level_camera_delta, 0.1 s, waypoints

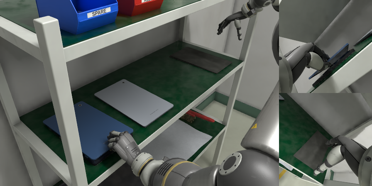R 403 399 1048, 0 100 0, -74 0 68, 81, tips 13 -10 103, 18 89 104, 3 90 105, -11 90 102, -24 88 86. L -76 534 528, -68 48 56, 31 88 -37, 3, tips 13 -28 104, 19 -44 106, 5 -43 104, -8 -36 47, -18 -35 43. Camera 565, 0 56 83, 100 -1 0

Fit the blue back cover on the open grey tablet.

R500500501 L500498500499501499499t499500499i501498500m500498500r500500500l501501501
